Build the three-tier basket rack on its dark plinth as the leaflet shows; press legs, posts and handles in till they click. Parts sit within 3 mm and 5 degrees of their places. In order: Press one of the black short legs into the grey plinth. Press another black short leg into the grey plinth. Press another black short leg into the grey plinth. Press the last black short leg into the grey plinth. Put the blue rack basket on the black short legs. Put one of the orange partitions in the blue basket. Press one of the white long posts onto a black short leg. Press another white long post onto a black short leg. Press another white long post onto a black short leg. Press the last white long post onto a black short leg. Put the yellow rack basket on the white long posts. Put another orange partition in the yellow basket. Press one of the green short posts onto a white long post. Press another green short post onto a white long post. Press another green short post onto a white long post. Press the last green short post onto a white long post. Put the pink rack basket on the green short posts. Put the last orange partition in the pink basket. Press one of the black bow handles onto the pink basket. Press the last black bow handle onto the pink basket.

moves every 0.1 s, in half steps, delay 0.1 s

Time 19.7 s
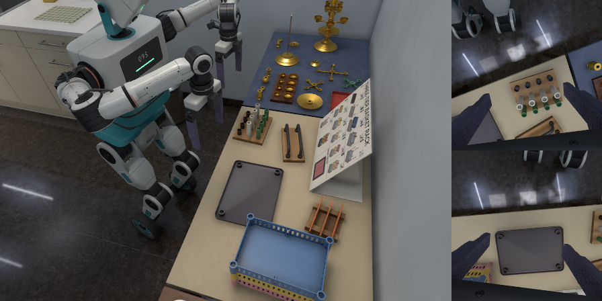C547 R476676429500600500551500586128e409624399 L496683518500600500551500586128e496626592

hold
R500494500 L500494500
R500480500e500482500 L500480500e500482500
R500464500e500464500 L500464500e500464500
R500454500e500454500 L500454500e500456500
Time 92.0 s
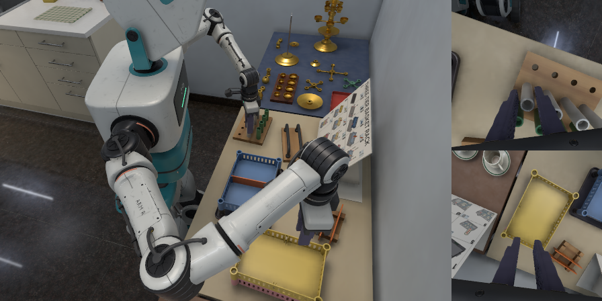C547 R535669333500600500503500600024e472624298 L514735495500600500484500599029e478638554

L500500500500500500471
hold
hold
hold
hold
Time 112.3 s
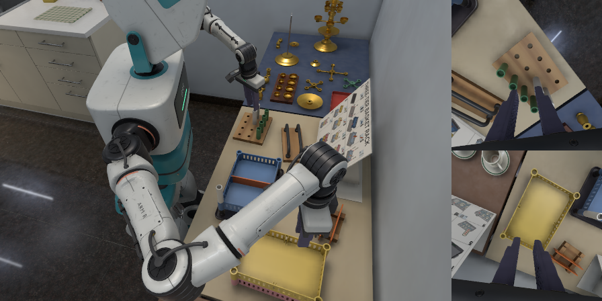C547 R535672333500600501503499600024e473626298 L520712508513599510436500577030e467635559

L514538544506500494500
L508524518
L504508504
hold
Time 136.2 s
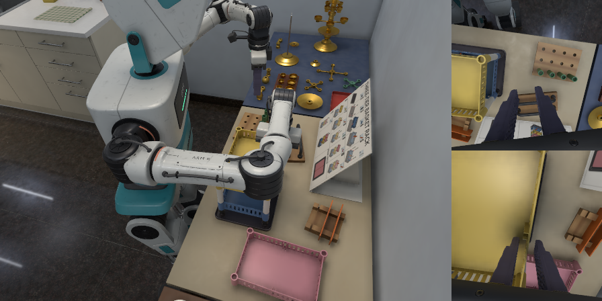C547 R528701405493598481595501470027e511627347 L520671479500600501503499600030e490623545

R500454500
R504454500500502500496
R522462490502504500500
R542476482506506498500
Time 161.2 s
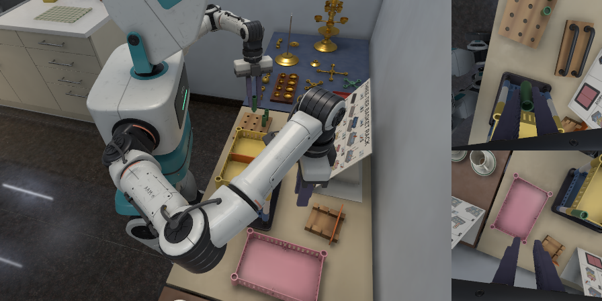C547 R536656351500600500503500600024e481614305 L516685472503598480599500514019e482634552

L460490400500534500500
L460490400500534500500
L460490402498534502500
Re500500500 L460488402498534502500e566486410
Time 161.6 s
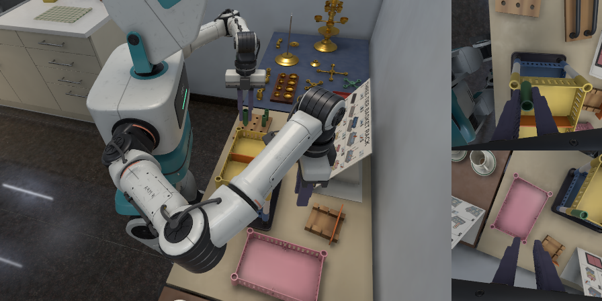C547 R536656351500600500503500600024e481614305 L506683448497598481599500483019e503633532

L458488402498534500500e558482404
L458490402498534500500
L460490400498534500500
L460488400498534500500
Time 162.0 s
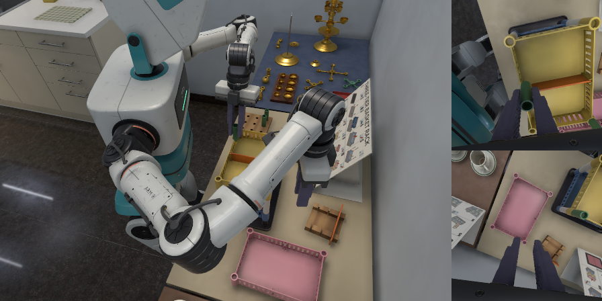C547 R536657351500600500503500600024e481614305 L497681429492598482592500461019e512631514

L460490402498536500500
L460492404498536500500
L462494408498532500500
L468502424498526500500
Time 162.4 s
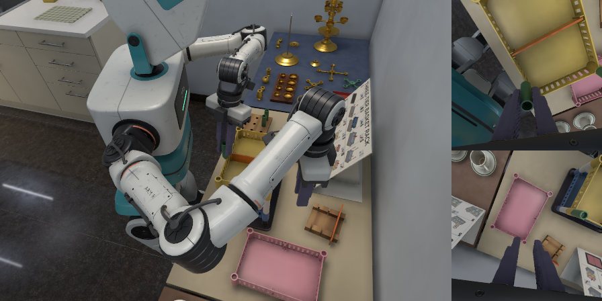C547 R536656351500600500503500600024e481614305 L488678408487598485578501438019e518628489

L478508446498522500500
L490508474
hold
L500500500
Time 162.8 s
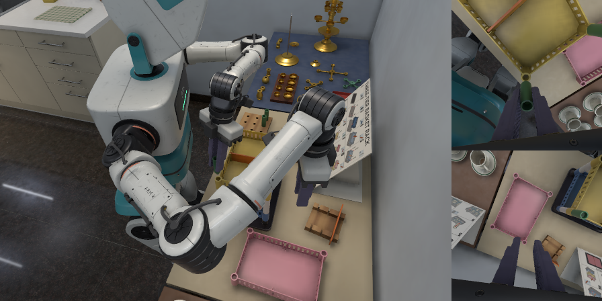C547 R536656351500600500503500600024e481614305 L483679396485598486568501426019e517629475

L500500500500500500500
L500502500
L500516500
L498530500
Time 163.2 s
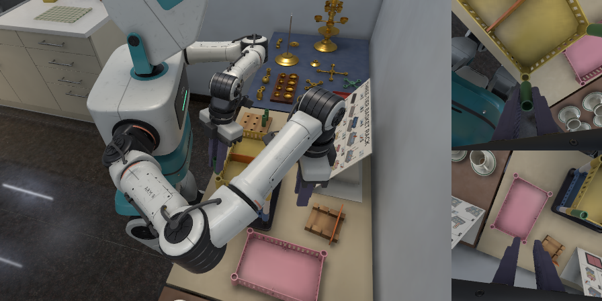C547 R536656351500600500503500600024e481614305 L483680396485598486568500426019e517629475

L498532500
L500526500500500498500e500502500
L500524502
L500522502
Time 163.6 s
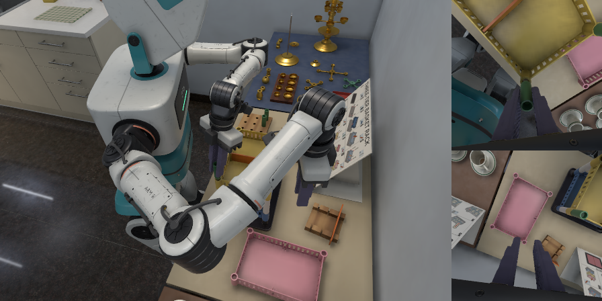C547 R536656351500600500503500600024e481614305 L482686396485598486568500426019e517631475

L500524502
L500522502
L500524502
hold
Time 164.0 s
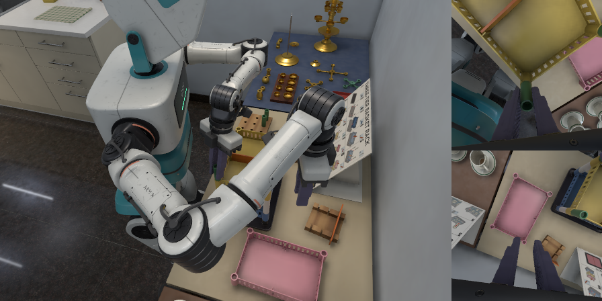C547 R535656351500600500503500600024e481614305 L482689396485598486568499426019e517633476

hold
hold
L500512500
L500504500502502500510
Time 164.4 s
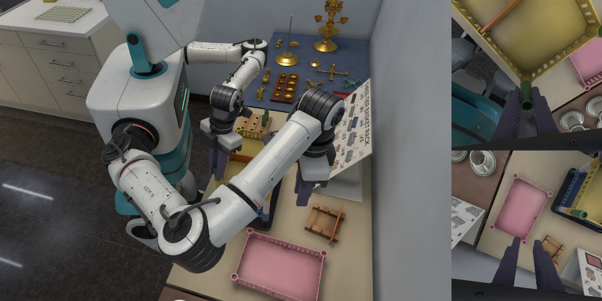C547 R535656351500600500503500600024e481614305 L482689396485598486568499426019e517633476

L500502500
hold
L500500500
L500496498
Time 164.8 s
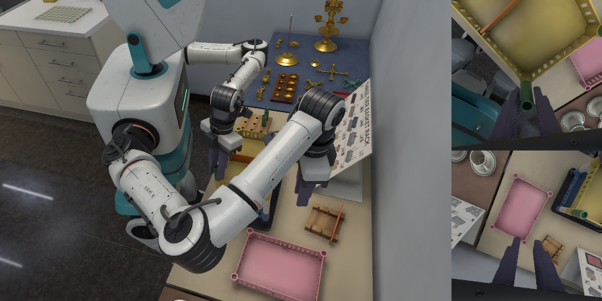C547 R536656351500600500503500600024e481614305 L482689396485598486567500426029e517633475

L500478500
L500460500
L500450500
L502448502500498500500
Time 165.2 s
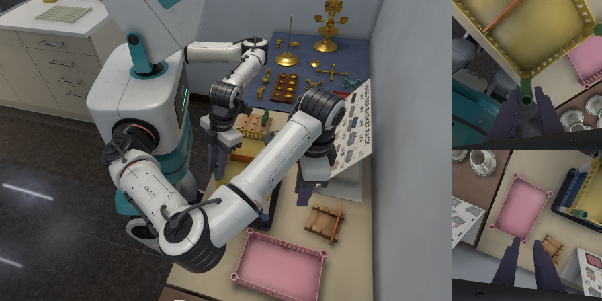C547 R536656351500600500503500600024e481614305 L482684396485598487567500426029e517630475

L508446516500492500500
L514448536500488500500
L526472564500482500500
L536502586500478500500
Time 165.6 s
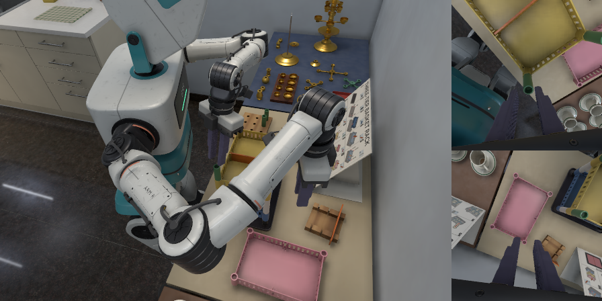C547 R536656351500600500503500600024e481614305 L485672401486598485572499431029e517625483

L540524596500478502500
L538532596500478502500e484522614
L538534596502478500500e476524612
L538532596502478500500e468528606
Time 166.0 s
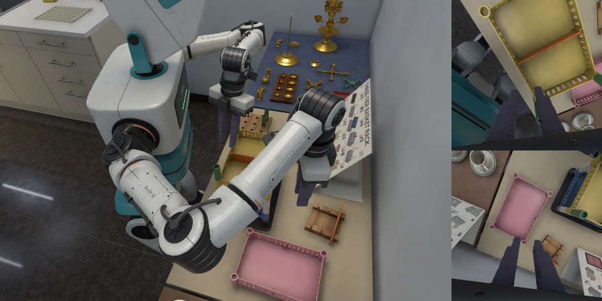C547 R536657351500600500503500600024e481614305 L493676419488598482582500442029e516629502

L538534594502480500500e458526604
L538536596502480500500
L540534594502478500500
L540534594502478500500
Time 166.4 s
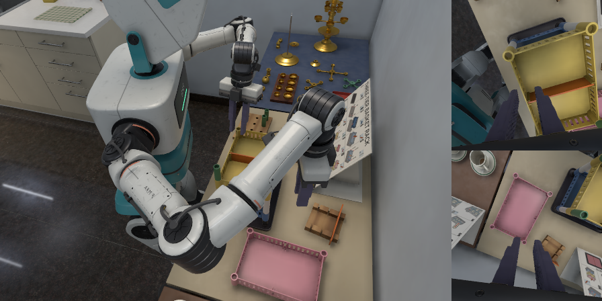C547 R536657351500600500503500600024e481614305 L502684440491598481590500456029e507635526

R500500500 L538534596502480500500
L538534596500480500500
L540534594500478500500
L540534594502478500500
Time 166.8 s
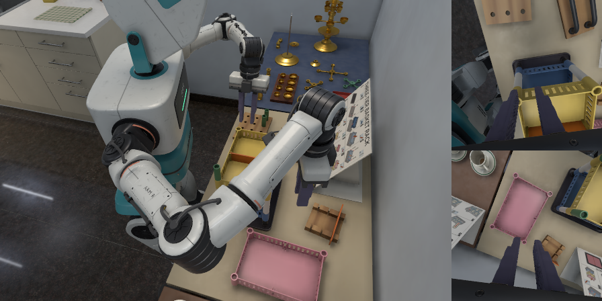C547 R536656351500600500503500600024e481614305 L510691461494598480596500472029e491639545

L540532596502478500500
L540532596502478498500
L538534596502478498500
L538536596500478500500
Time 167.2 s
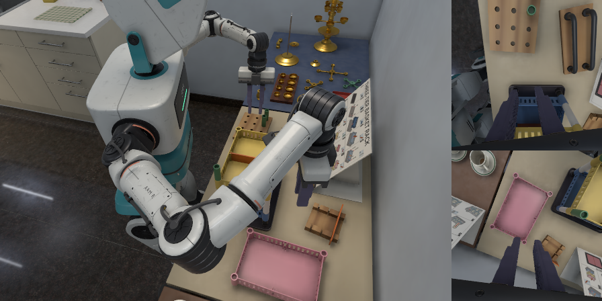C547 R536656351500600500503500600024e481614305 L520698482497598479599500488029e476640555

L540538594500478500500
L538544588502478498500
L530562576502480498500e478496508
L524576560500482500500
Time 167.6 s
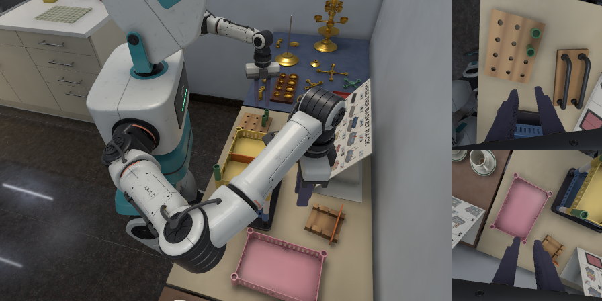C547 R536656351500600500503500600024e481614305 L528707502501598479600500505029e466640559

L516572536500486500500
L506562516502490500500
L504534504
L502510500
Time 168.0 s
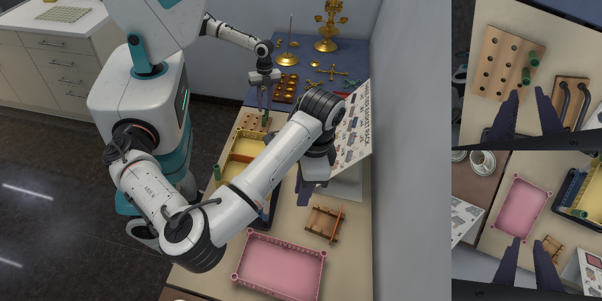C547 R536656351500600500503500600024e481614305 L532722511502598479599501516029e465642559

hold
L498500498
L498504498
L498524498
